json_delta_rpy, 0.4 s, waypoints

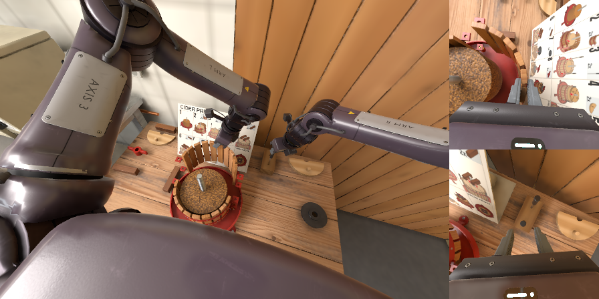R 558 -92 931, 29 13 -95, 49 -87 3, 40. L 484 164 977, 1 43 -90, 100 -1 0, 12. Base. Camera 128 21 1472, 55 17 -82, 29 -96 0

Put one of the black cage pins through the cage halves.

{"right": {"position": {"x": -1.2, "y": 0.0, "z": 0.9}, "rotation": {"roll": -0.1, "pitch": 0.0, "yaw": 0.0}}, "left": {"position": {"x": -39.0, "y": -3.8, "z": -20.8}, "rotation": {"roll": 0.3, "pitch": 0.4, "yaw": 0.5}, "grip": 0.01}, "base": {"forward": 0.1, "left": 0.0, "turn_left": 0.0}}
